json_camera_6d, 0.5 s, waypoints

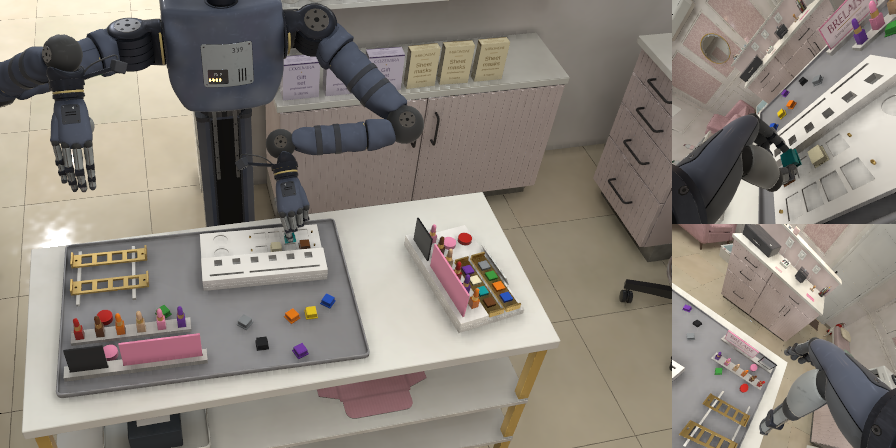R -495 -117 1576, -5 70 71, 22 70 -68, 96, tips 15 -12 123, 21 106 124, 4 106 125, -13 107 122, -28 104 102. L -115 24 1942, 9 83 55, -17 -53 83, 10, tips 15 -28 124, 16 -62 126, 7 -45 63, -10 -42 56, -22 -42 51. Base. Camera 1468, 5 -70 -71
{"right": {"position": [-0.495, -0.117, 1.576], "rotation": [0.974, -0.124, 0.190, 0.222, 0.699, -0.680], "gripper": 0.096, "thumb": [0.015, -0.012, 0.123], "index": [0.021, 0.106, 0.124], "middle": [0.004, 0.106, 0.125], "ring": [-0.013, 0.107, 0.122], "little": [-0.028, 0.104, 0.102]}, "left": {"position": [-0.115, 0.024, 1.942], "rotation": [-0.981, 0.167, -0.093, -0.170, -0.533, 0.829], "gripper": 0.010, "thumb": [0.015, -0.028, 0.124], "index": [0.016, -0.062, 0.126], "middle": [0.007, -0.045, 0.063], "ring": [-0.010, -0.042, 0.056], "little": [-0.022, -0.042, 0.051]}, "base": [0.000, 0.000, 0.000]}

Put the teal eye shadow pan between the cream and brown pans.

{"right": {"position": [-0.496, -0.116, 1.576], "rotation": [0.974, -0.124, 0.190, 0.221, 0.700, -0.679], "gripper": 0.096, "thumb": [0.015, -0.012, 0.123], "index": [0.021, 0.106, 0.124], "middle": [0.004, 0.106, 0.125], "ring": [-0.013, 0.107, 0.122], "little": [-0.028, 0.104, 0.102]}, "left": {"position": [-0.114, 0.037, 1.957], "rotation": [-0.981, 0.168, -0.092, -0.169, -0.534, 0.828], "gripper": 0.000, "thumb": [0.016, -0.042, 0.120], "index": [0.017, -0.049, 0.122], "middle": [0.007, -0.045, 0.063], "ring": [-0.011, -0.042, 0.056], "little": [-0.022, -0.042, 0.051]}, "base": [0.000, 0.000, 0.000]}
